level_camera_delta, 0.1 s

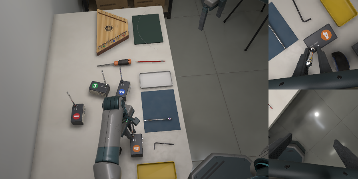R 362 914 945, 0 100 0, 77 0 64, 128. L -57 1053 378, 21 97 -9, -39 0 -92, 23. Camera 1126, -4 86 51, 100 4 0

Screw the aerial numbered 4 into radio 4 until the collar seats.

R500500500500500500500 L500500495500424500500
